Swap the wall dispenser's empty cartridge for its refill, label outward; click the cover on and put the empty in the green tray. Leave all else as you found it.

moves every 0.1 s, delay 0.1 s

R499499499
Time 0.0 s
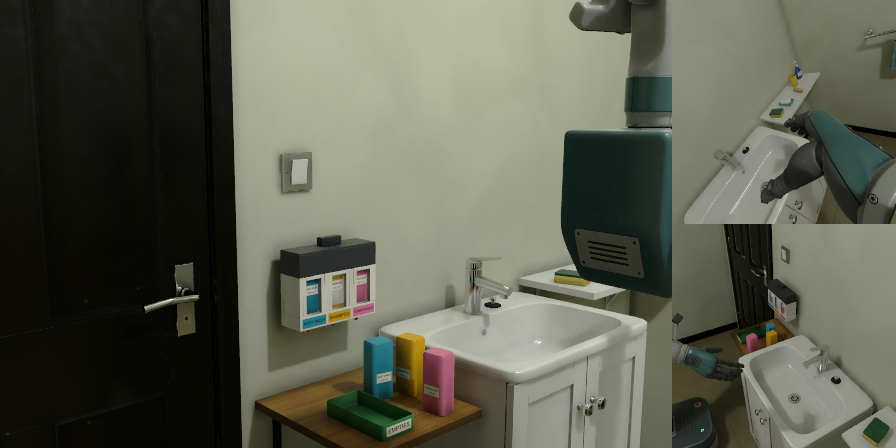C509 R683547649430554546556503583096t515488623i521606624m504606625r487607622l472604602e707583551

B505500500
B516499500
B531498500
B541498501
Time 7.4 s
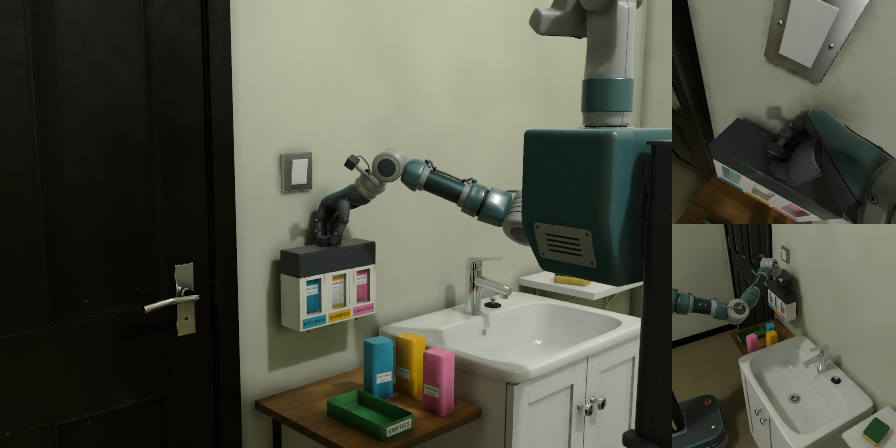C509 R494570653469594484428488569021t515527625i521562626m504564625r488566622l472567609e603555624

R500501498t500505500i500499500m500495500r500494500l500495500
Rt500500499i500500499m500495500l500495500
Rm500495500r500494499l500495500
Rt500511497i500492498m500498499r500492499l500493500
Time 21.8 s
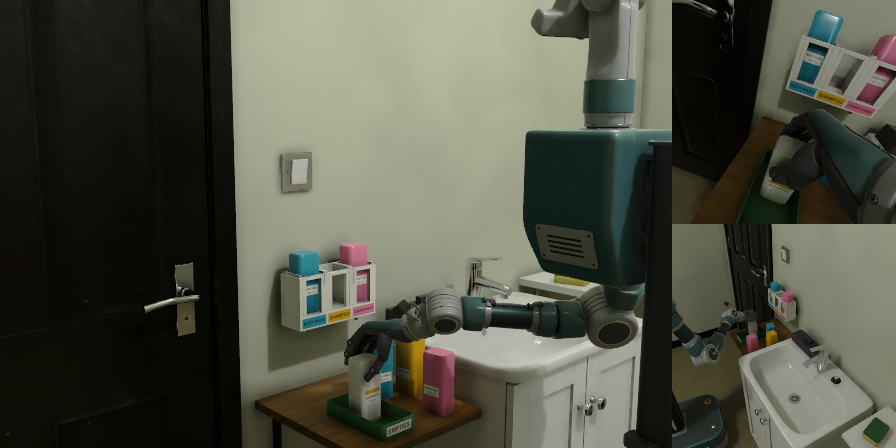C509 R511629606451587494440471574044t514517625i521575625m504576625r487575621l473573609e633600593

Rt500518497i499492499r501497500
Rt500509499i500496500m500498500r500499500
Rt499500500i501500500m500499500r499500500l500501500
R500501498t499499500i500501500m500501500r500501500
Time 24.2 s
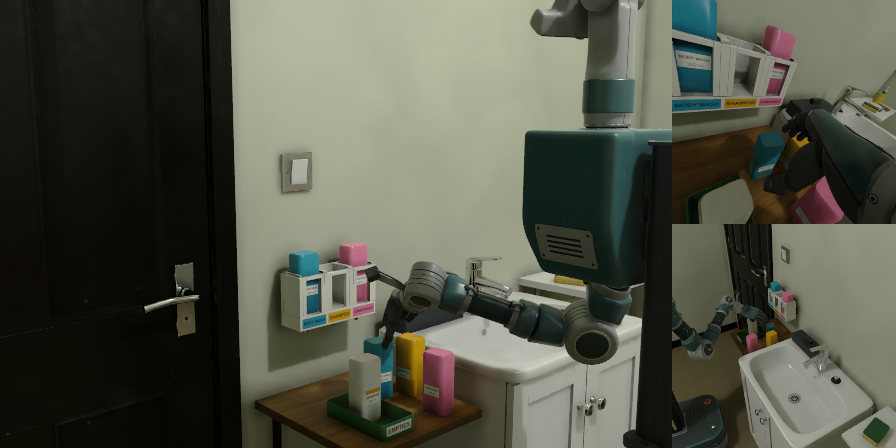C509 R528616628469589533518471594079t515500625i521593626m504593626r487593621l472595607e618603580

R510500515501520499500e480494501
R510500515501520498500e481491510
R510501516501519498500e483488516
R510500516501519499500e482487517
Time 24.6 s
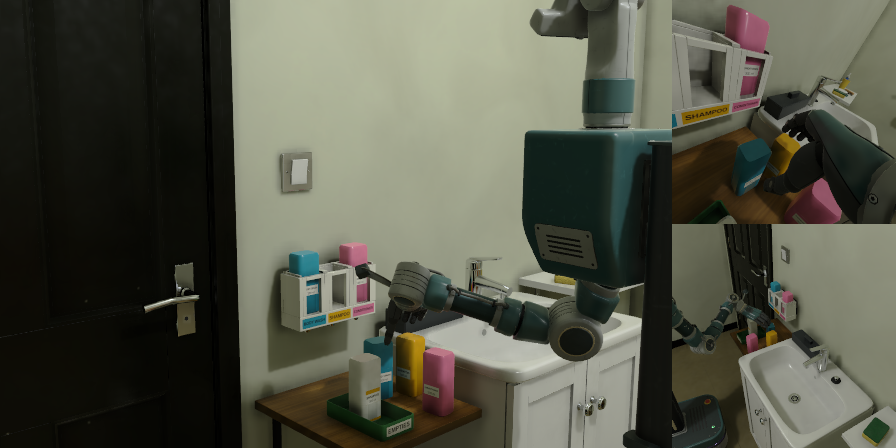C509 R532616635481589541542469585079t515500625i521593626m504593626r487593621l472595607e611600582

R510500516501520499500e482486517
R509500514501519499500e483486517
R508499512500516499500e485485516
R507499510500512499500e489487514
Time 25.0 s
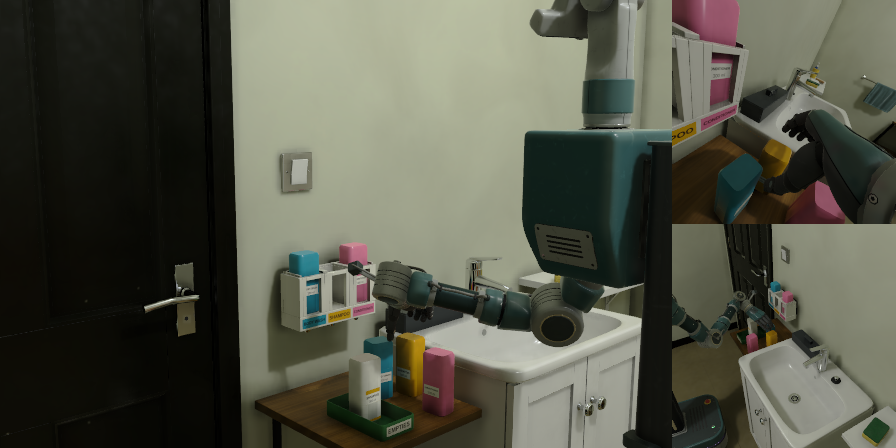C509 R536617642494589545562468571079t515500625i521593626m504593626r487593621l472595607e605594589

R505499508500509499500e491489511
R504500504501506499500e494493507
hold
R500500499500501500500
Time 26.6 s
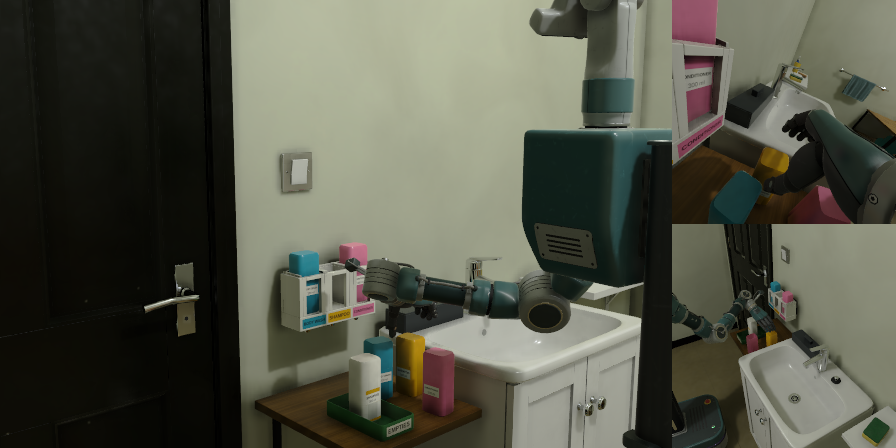C509 R539617645499589546568467566080t515499625i521595626m504594626r487595622l473594607e605592592

R504500500501483501500
R504500501501481501500
R504500500500481502500
R504500501500481502500
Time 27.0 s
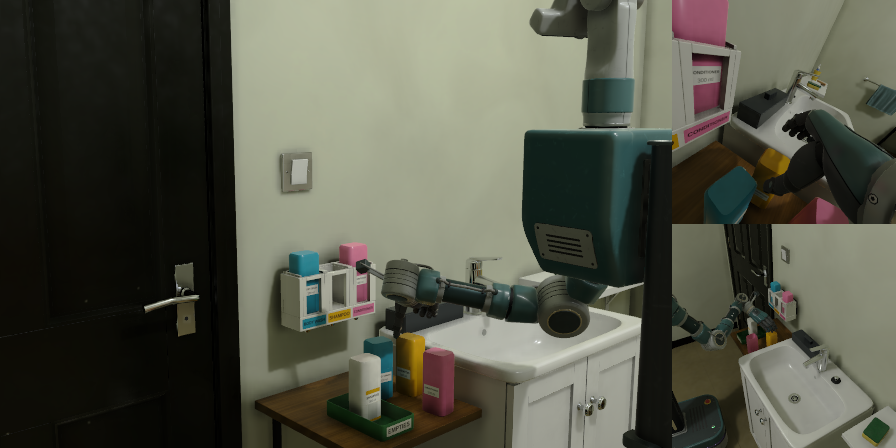C509 R540617646487589544552468579082t515499625i521595626m504595626r487596621l473593608e617595595

R504499501500480502500e536501513
R504499501501480502500
R504499501501480502500
R504500501500480501500
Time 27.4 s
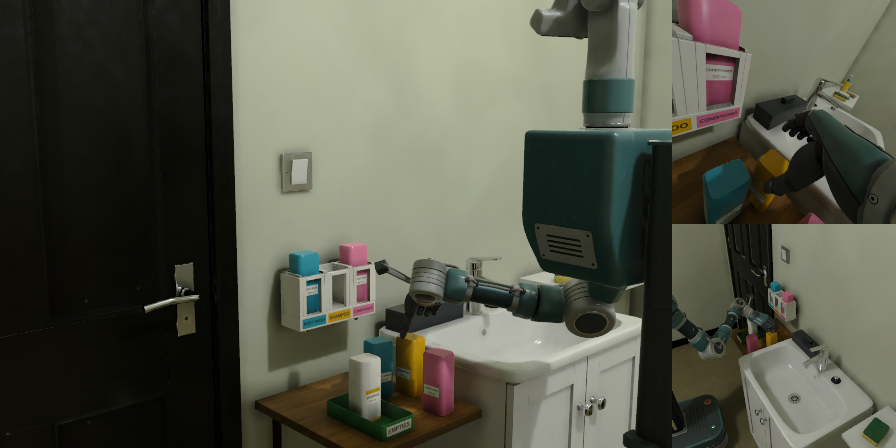C509 R541617646473588539530469590082t515499625i521595626m504595626r487596621l473593608e631596599

R503499501500480501500
R503499501500481502500e533490513
R503500501501481502500
R504500502501480502500
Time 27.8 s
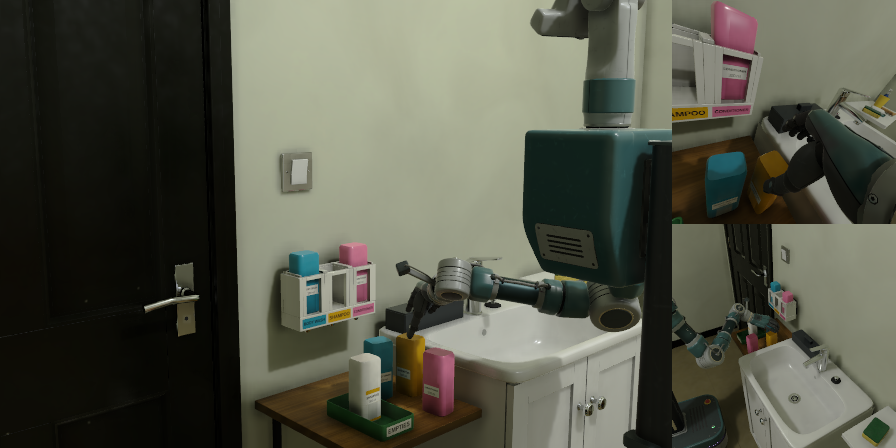C509 R542617647462587531505469595082t515499625i521595626m504595626r487596621l473593608e644592604

R504500501500480502500
R503498501500483501500
R502498501500486501500
R501499500500489501500
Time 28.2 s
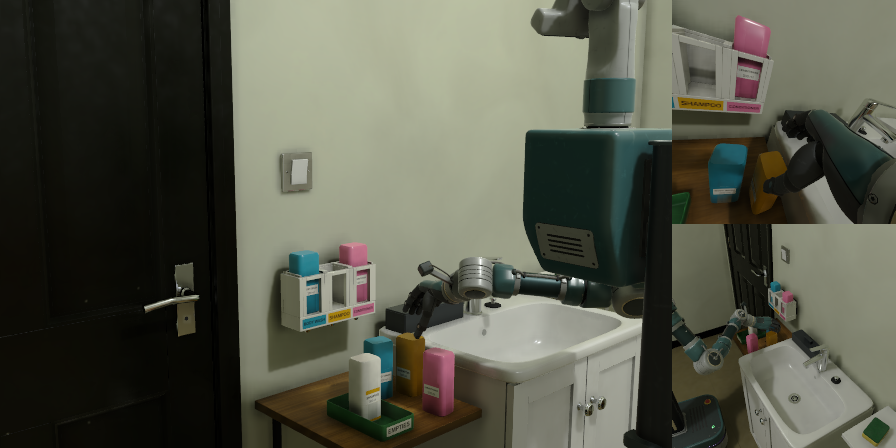C509 R543617647454586520481468593082t515499625i521595626m504595626r487596621l473593608e654587608

R501500500500493501500
hold
R500499499500499500500
hold
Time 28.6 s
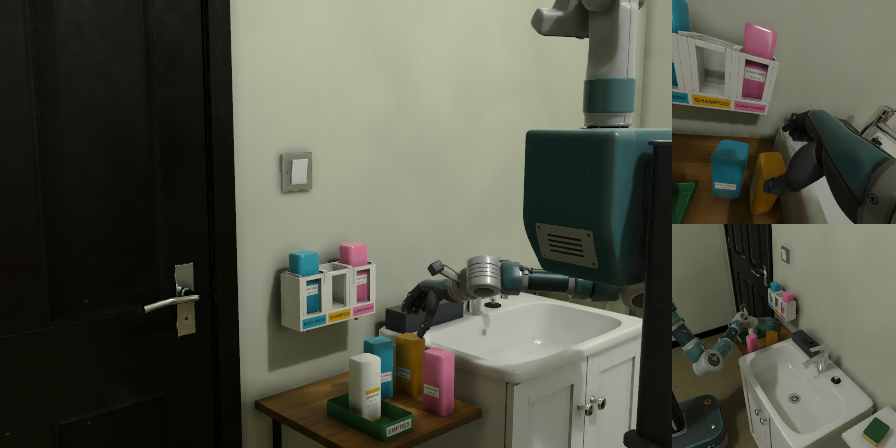C509 R543617647451586516474468591082t515499625i521595626m504595626r487596621l473593608e657586609

hold
hold
R499500498500503500500r500498500l499502499
R498500498500507499500t500505500i500497500m500499499e490505499
R496500496499512498500t500501500i500498500
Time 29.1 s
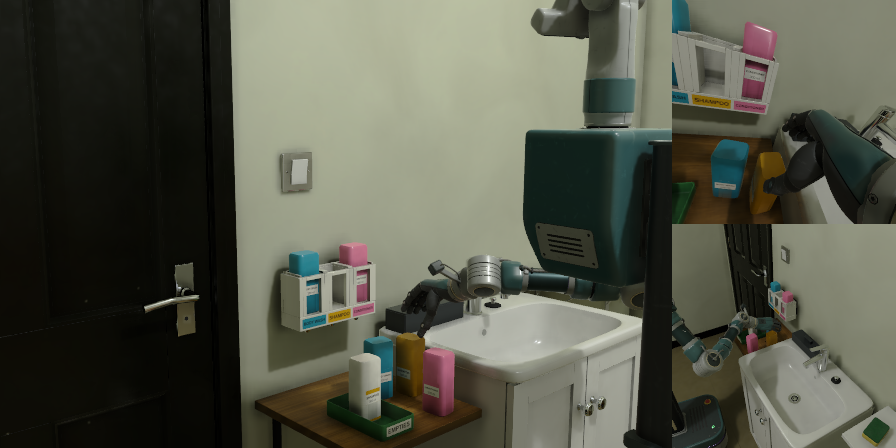C509 R543617647452586517476468592082t515499625i521595626m504595626r487595621l473592608e656586609

R496499496499516497500t500503500m500499500
R496499496499518496500t500499500
R496499497499519496500
R496499497498520497500
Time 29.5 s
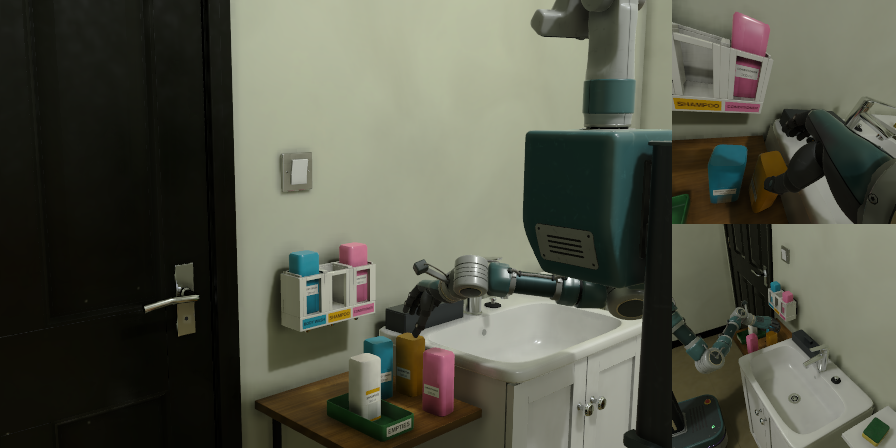C509 R542617647460588525495471595077t515501625i521593626m504594625r487594621l473591608e645592605

R496499496498520497500e466507492
R496500496499519496500
R495500497499519496500
R495500497499519496500
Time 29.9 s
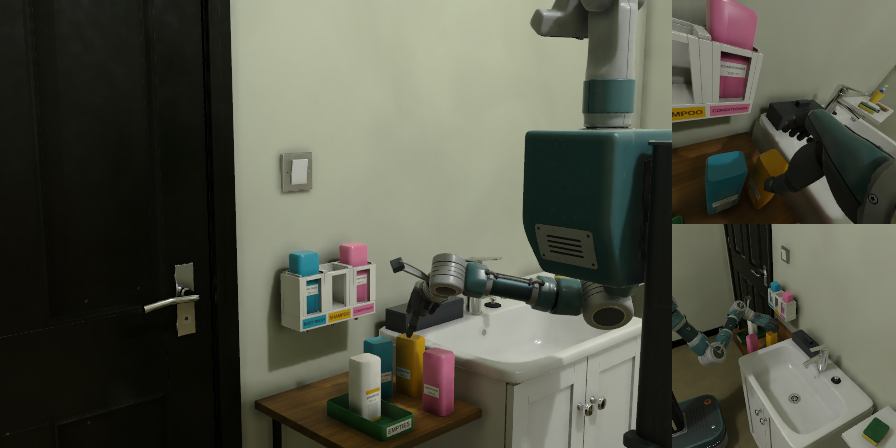C509 R541617646472590532519472594078t515501625i521593626m504594625r487594621l473591608e631594602

R495498497498519497500
R496499497498519496500
R496499497499518497500
R496499497499516497500
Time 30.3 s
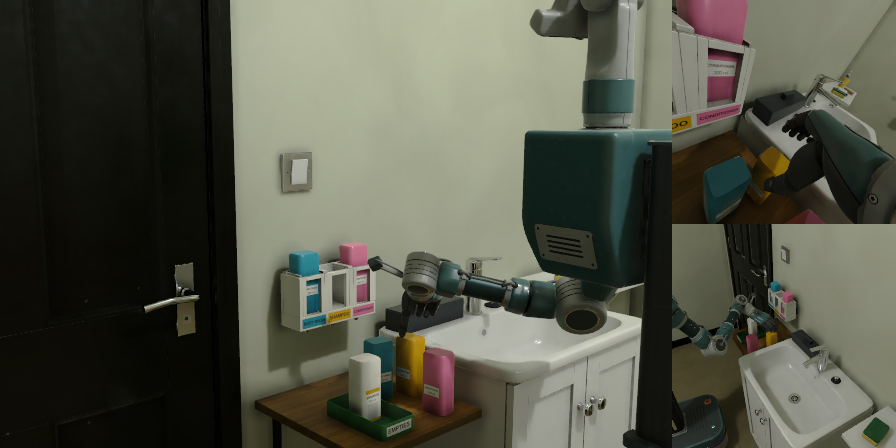C509 R540617646485592535542474587078t515501625i521593626m504594625r487594621l473591608e617594598

R497499497499513497500
R498499498499509498500
R499500498500505499500
hold
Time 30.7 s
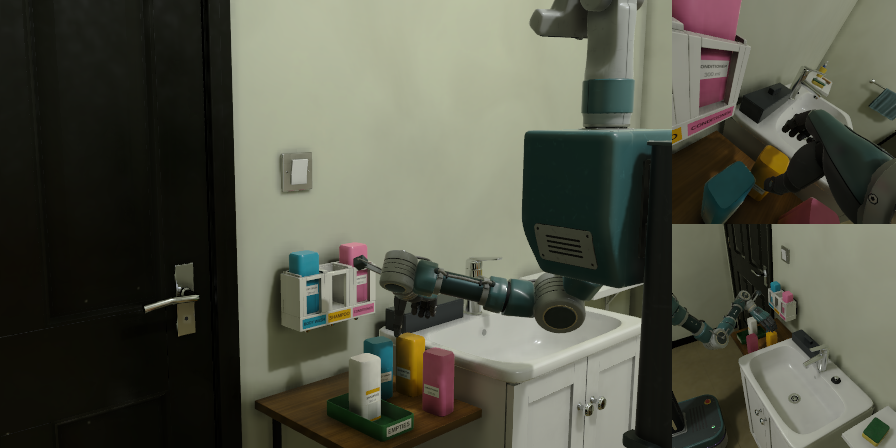C509 R539617646494593536555473579078t515501625i521593626m504594625r487594621l473591608e610593596

R500499499500501500500
hold
R499499499
hold
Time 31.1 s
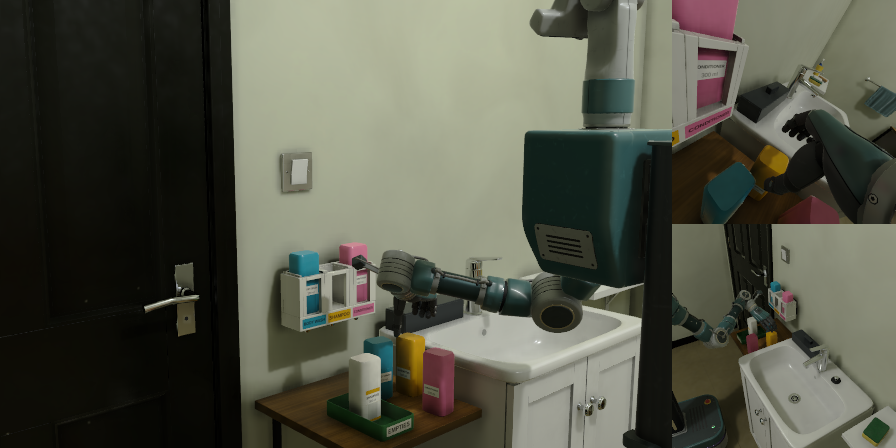C509 R539617646495593536556473578078t515501625i521593626m504594625r487594621l473591608e609592596

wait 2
R502510501504500501500t500504500i500495500m500495500r500494500l499494501
R504521504507501502500t500509500i500489500m500489500r500488500l499488501e507504498
R506530505508501502500t500510500i500489500m500488500r500488500e508505496
R504530504508501502500t500510500i500489500m500488500r500488500l500494498e505505495
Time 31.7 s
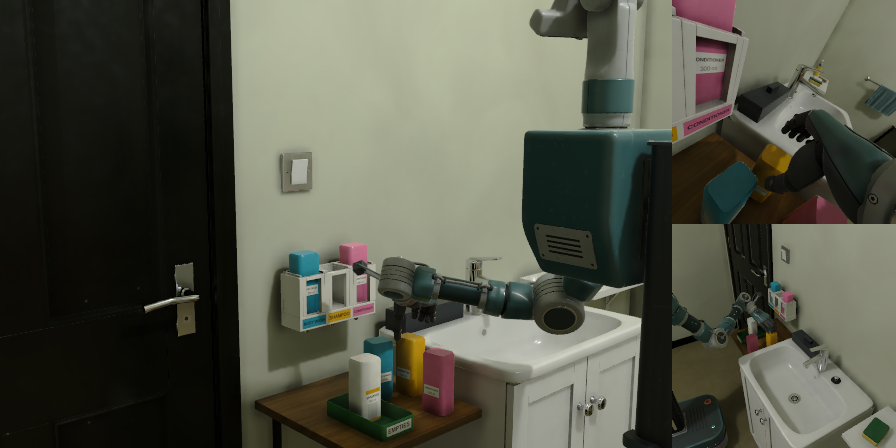C509 R540622647493591541557470576064t515506625i521585626m504586626r487586621l473581611e611594595

R502526501t500509500i500490500m500489500r500494500l500500499
R500517499t500509500i500495500m500494500r500495500l500497500
R500508499t500498500i500498500m500500499r500494500l500496500
Rt500506499i499493499m500499499
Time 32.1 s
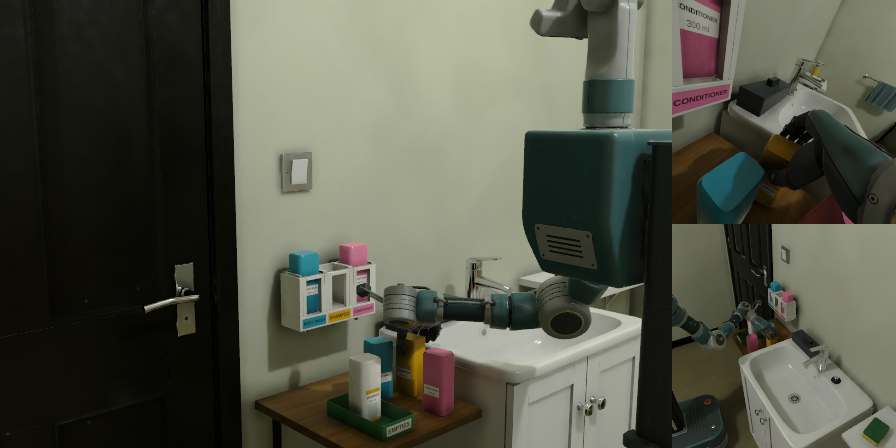C509 R540631648492588546558467574048t516514625i521579626m504576626r487576622l472577609e612595593

Rt500515497i499488498m500496498
Rt501522496i499487498m500494499
Ri500487498
Rt501522496i500484497m500491499r501497499l500496500
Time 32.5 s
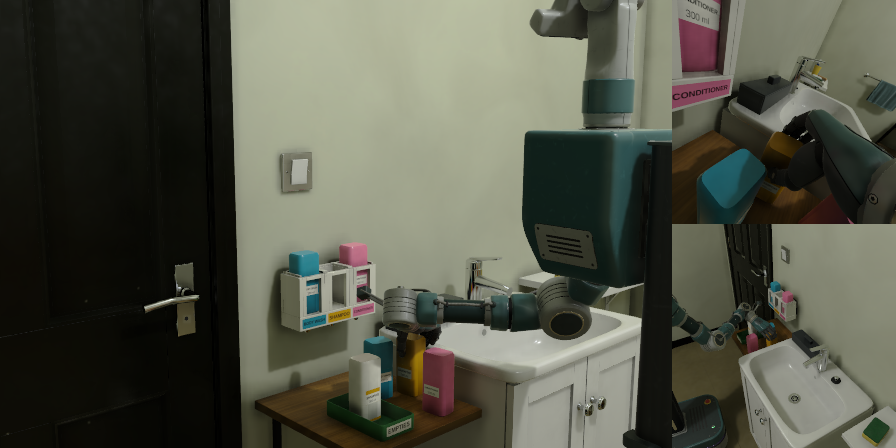C509 R541632648492589546558467574046t516516624i521578625m504576625r487573622l473574609e612595593

Ri500483497
R499497498
R499488498t500523495r500498500
R499475499
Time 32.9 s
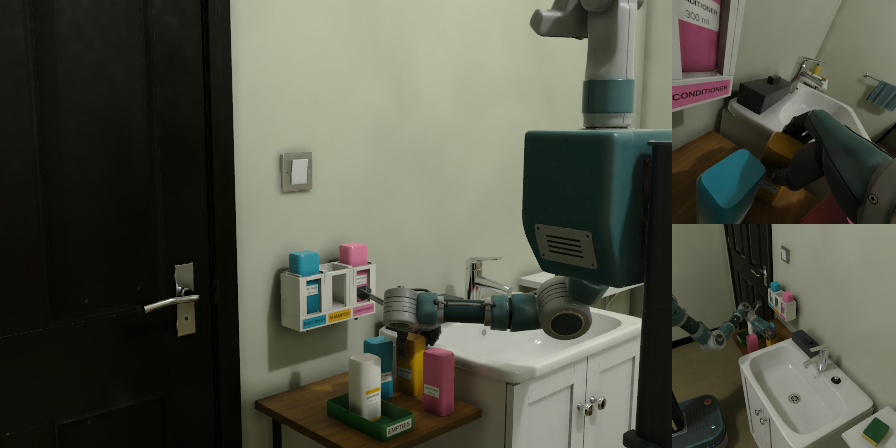C509 R541631648492589546558467574045t516515625i521576625m504574625r488571621l472571609e612595593

R499457500
R499446499t502525495i499487497m501494498r500498500
R498439497500499500500e496487517
R497438497501496500500e496485519
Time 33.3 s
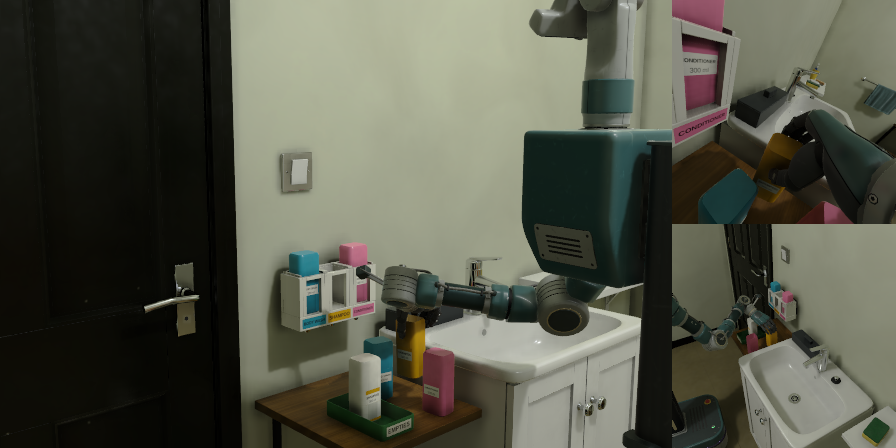C509 R540615648492589546558467574045t514514624i521575625m504574625r488571622l472571609e611592597

R494444495501490500500e500486519
R491452493502484500500e504489517
R488461492502480499500
R487468492502479499500
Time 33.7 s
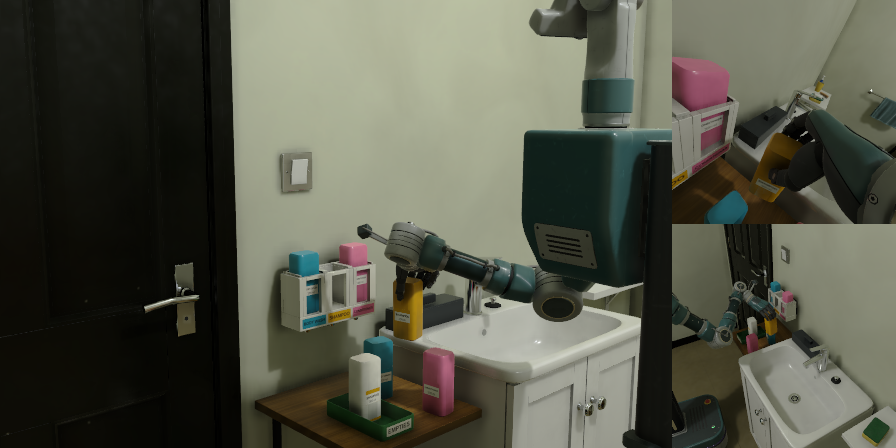C509 R538594647485588545546465582045t514514624i521575625m504574625r488571622l472571609e613588604

R487475492502480500500t503525495i500487498r500497499
R487478491502480500500
R488478492502479500500
R488478492502479500500e512491514
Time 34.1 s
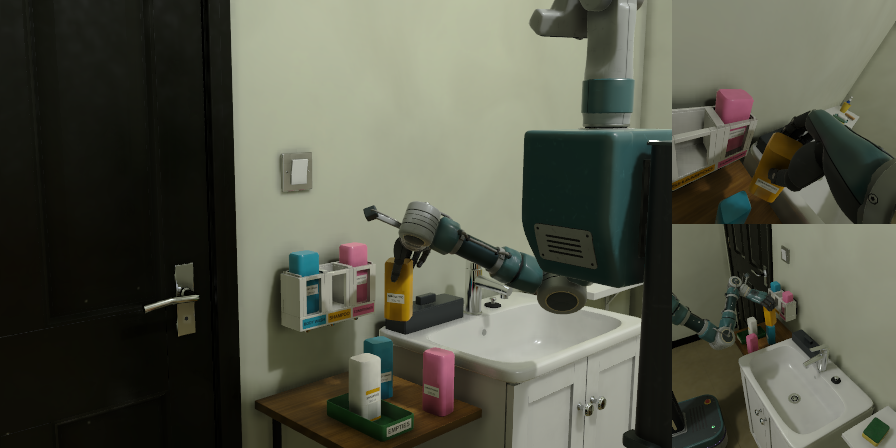C509 R532584644473587542521463590045t515514624i521575625m504573625r487570621l472571609e617586608

R488478493502479500500
R487479492502479500500
R487478492502479500500
R487479492502480500500
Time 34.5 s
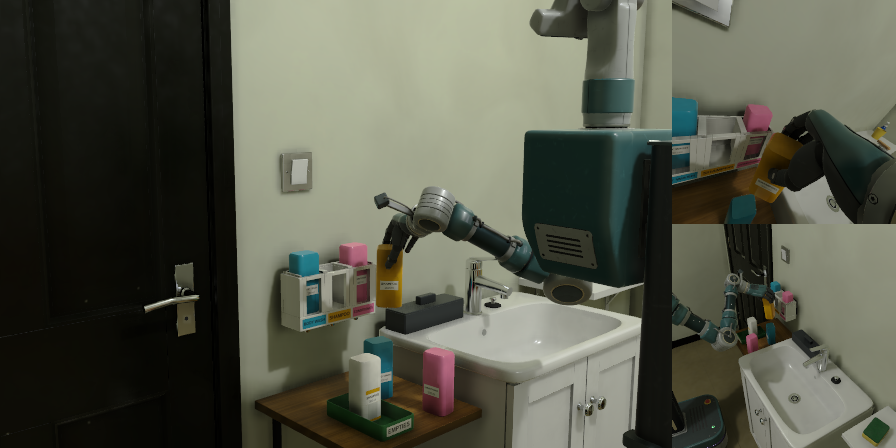C509 R527576641462586535494460592045t515514624i521575625m504573625r487570621l472571609e621582613

R487478493502480500500
R488478493502480500500e509486515
R488478493502479500500e509484515
R487478493502479500500e508484514
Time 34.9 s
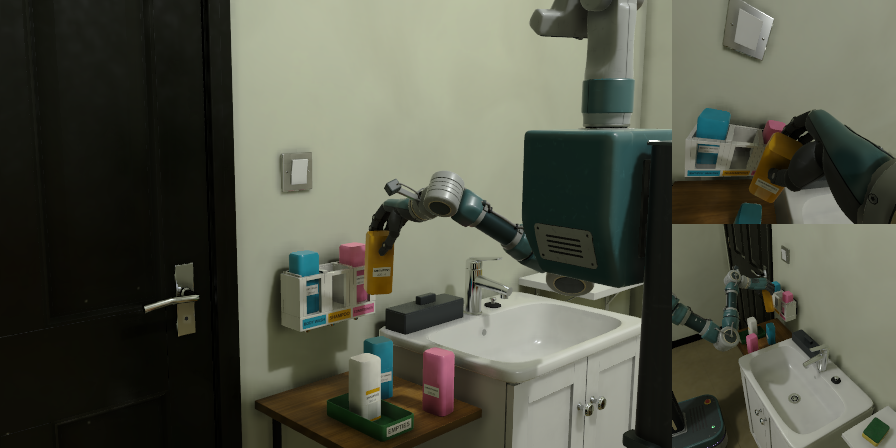C509 R522568638454585525468458585045t515514624i521575625m504573625r487570621l472571609e624577619

R486478494501479500500e505484513
R484478496501479499500e502482513
R479479501501479499500e497479514
R474480508500481499500e492476513
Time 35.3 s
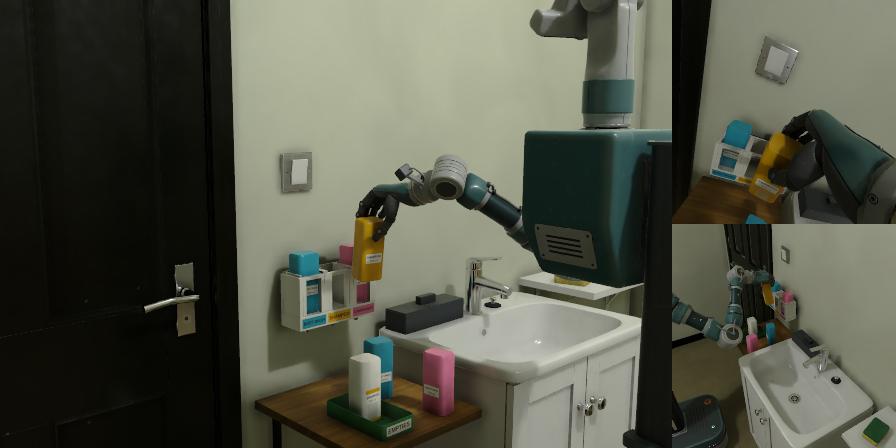C509 R515560636450585513445457571045t515514624i521575625m504573625r487570621l472571609e625570624

R470485519498485498500
R467490527497491497500
R468496530496496497500
R472499527496499497500
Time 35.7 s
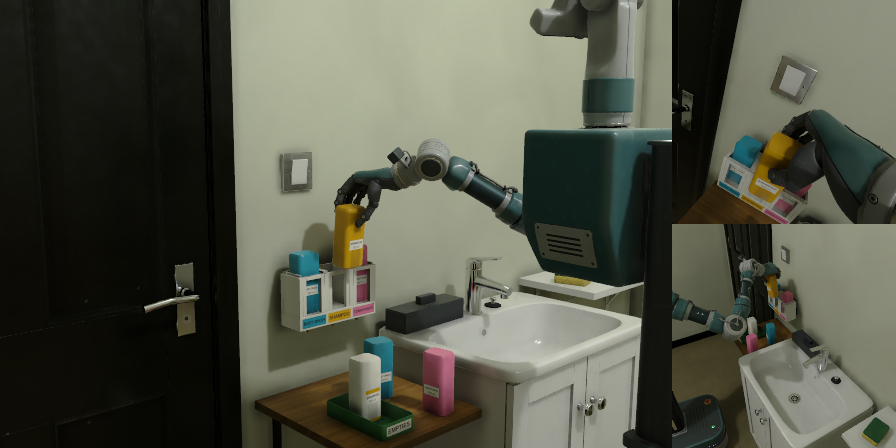C509 R503555644451587501431461561045t516514624i521575625m504573625r487570621l472571609e617561627

R480499520
R488499512499500499500
R495500505
hold
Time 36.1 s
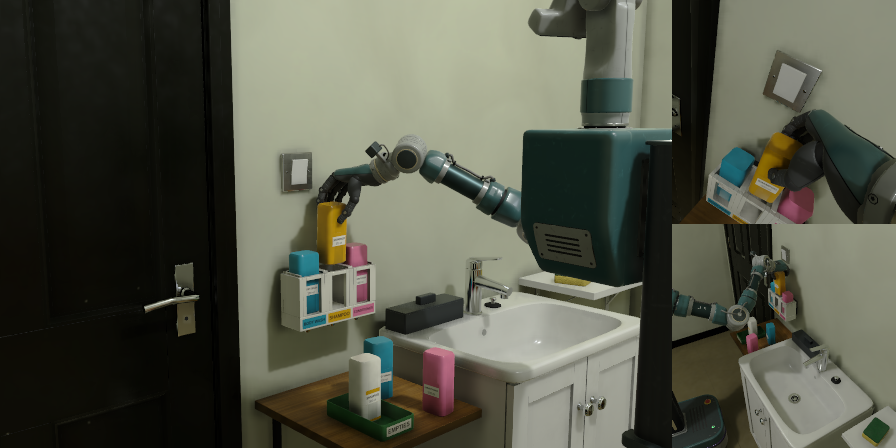C509 R496555651454589498430465562045t516514624i521575625m504573625r487570621l472571609e611557627

hold
R500499498
hold
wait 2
R499500498500504500500
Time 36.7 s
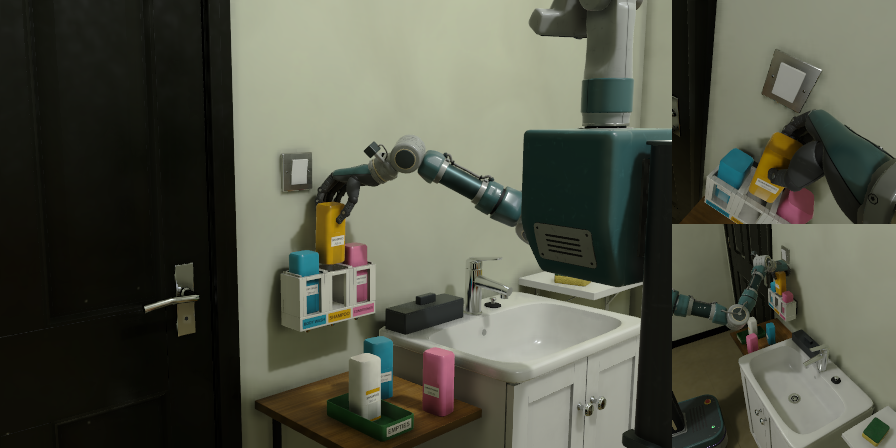C509 R496555652453589498430464562045t516514624i521575625m504573625r487570621l472571609e611557627

R498502499499506500500
R498506499499505499500
R498509499499502499500
R499512499
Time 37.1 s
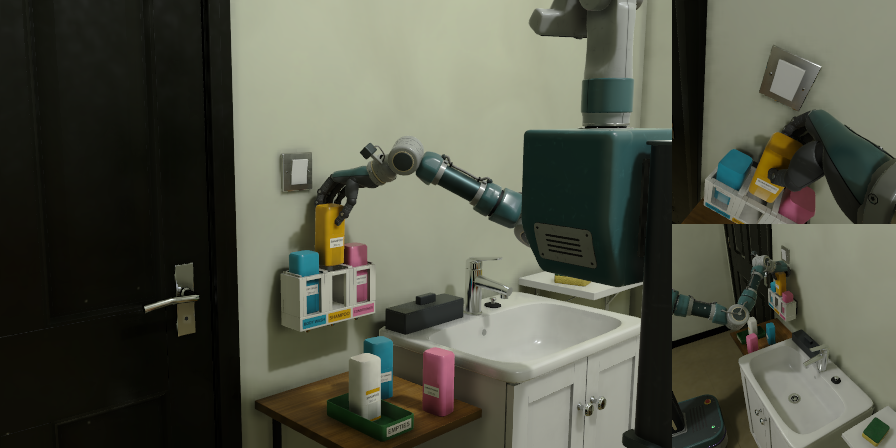C509 R495557652454589500433466566045t516514624i521575625m504573625r487570621l472571609e610558626

R499512499499500499500
R500507499
hold
hold
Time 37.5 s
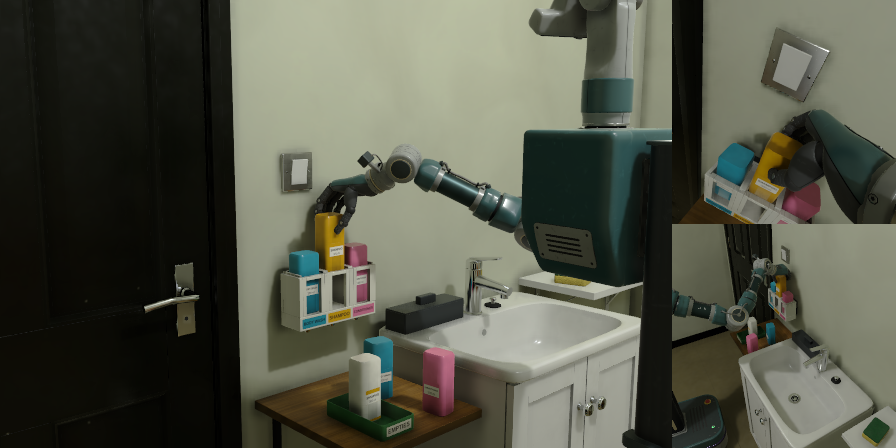C509 R495561653455589499433467567045t516514624i521575625m504573625r487570621l472571609e610559625

hold
hold
R499507499
R498517500499499499500
R498530501498499498500
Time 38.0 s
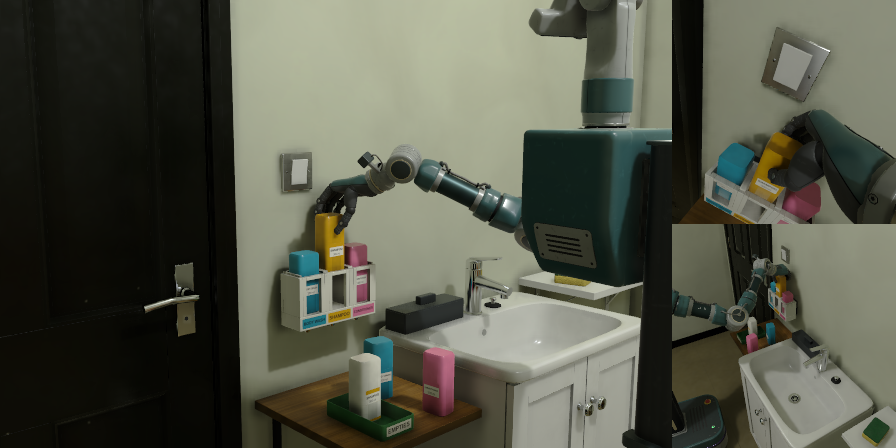C509 R495563653455589499433467567045t516514624i521575625m504573625r487570621l472571609e610561625

R498534501e502510496
R499535500499500499500
R500528499t503525495m500494498r500499500
R500520498
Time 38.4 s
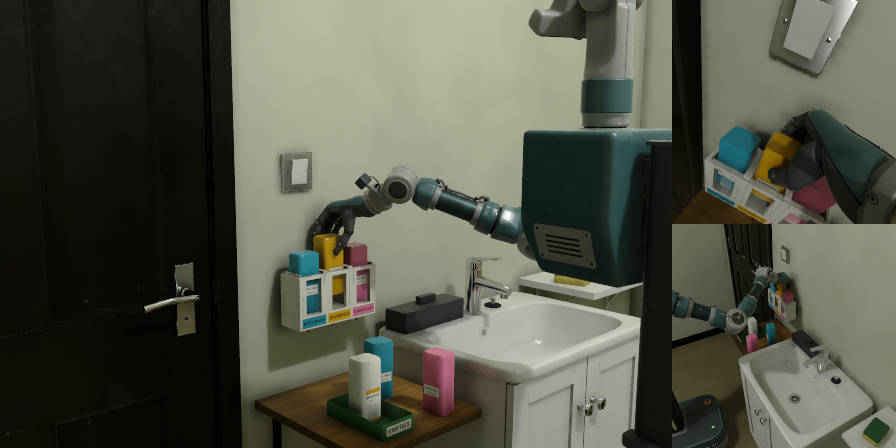C509 R494577654457590496432470567045t516514624i521575625m504573625r487570621l472571609e611565623

R500512498
R500505498
hold
hold
